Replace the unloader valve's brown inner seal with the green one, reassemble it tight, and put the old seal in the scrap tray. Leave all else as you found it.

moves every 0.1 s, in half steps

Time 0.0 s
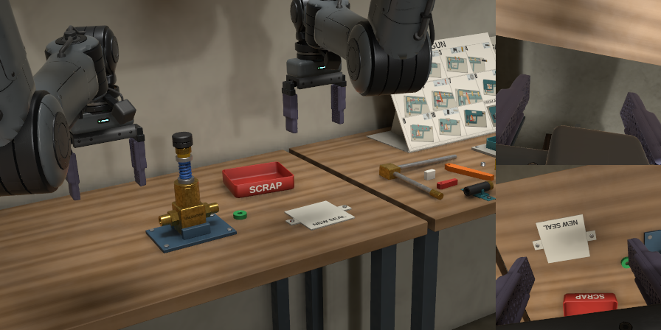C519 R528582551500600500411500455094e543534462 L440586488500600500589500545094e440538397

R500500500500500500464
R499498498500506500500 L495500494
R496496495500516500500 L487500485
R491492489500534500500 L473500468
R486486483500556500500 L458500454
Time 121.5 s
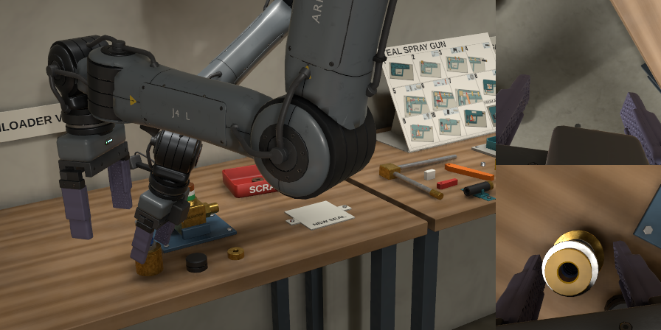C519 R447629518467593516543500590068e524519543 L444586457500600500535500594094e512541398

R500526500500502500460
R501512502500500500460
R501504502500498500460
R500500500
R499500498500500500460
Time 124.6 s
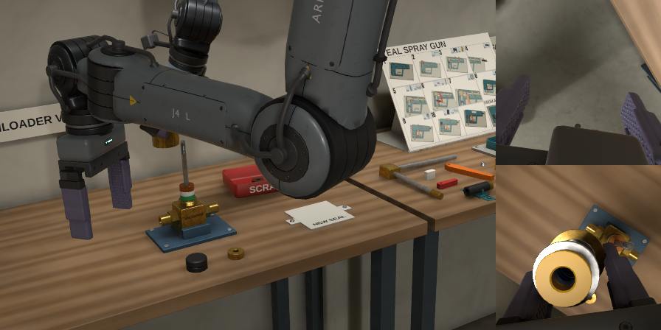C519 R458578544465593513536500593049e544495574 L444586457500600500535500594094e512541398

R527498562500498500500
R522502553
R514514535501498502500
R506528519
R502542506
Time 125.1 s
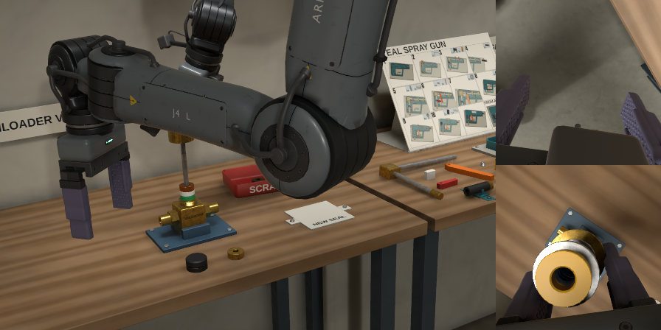C519 R463581556465593513534500594049e552492577 L444586457500600500535500594094e512541398

R501544502
R500532500
R500518500
R498506501
R500500500
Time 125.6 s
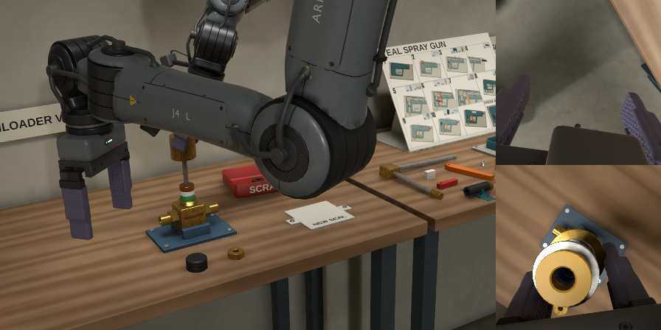C519 R463590556465593513534500594049e552496576 L444586457500600500535500594094e512541398

hold
hold
R501500502
R501506502
R500510500
R499510498
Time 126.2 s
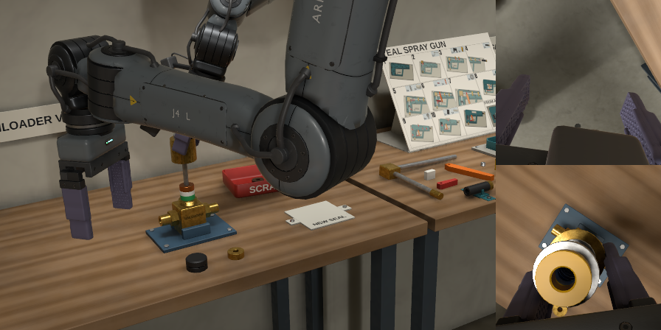C519 R463591556465593513534500594049e552496575 L444586457500600500535500594094e512541398

R500508500
R501506502
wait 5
R498496501
hold
hold
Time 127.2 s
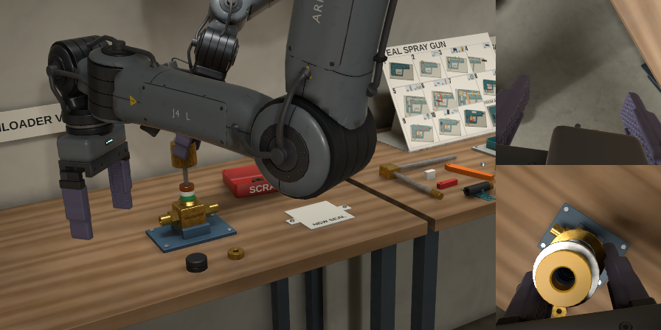C519 R464593556465593513534500594049e552497575 L444586457500600500535500594094e512541398

R498504501
R498514501
R498524501
R498526501
R500526503
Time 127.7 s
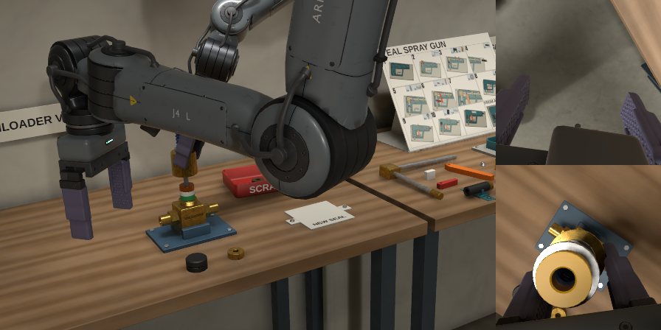C519 R463598556465593513534500594049e551499574 L444586457500600500535500594094e512541398

R500528503
R500526503
R500520503
R500516503
R500516503
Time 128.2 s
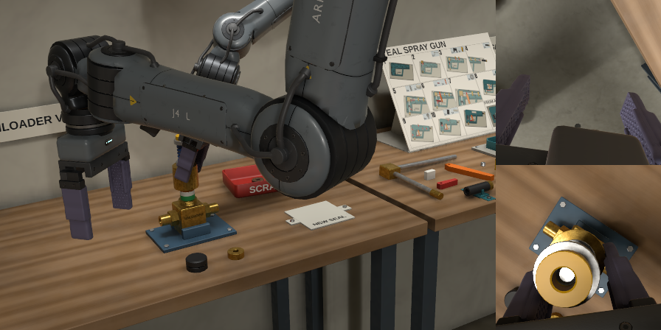C519 R463606556465593513534500594049e550502572 L444586457500600500535500594094e512541398

R498520501
R498522501
R500520503
R498516501
R500514500
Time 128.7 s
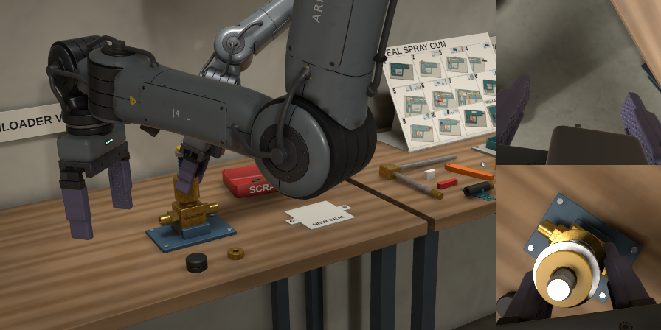C519 R463612556465593513534500594049e548505569 L444586457500600500535500594094e512541398

R501510502
hold
R500500503500500500500
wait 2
Re491494502
Re485488505
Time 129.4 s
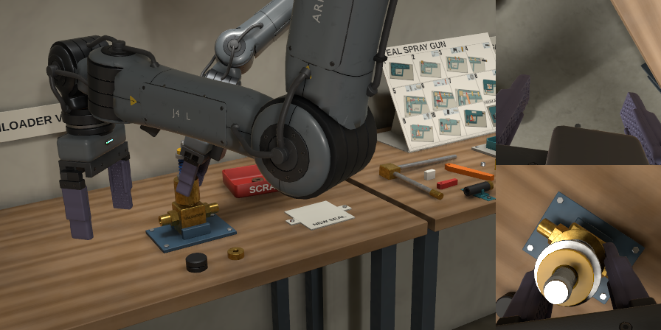C519 R464612556465593513534500594049e548505569 L444586457500600500535500594094e512541398

Re484486506
R500502503500504500500
R501504502500524500500
R502506499500550500500
R500506500500580500500
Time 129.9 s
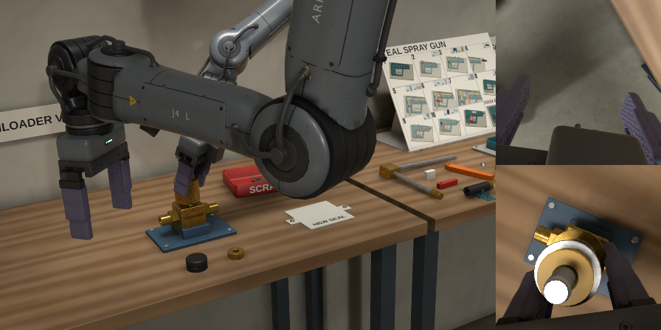C519 R463612555469593522557500582049e545505568 L444586457500600500535500594094e512541398

R499506498500604500500
R497506500500614500500
R496504501500614503500
R495504504500614503500
R495502504501614502500
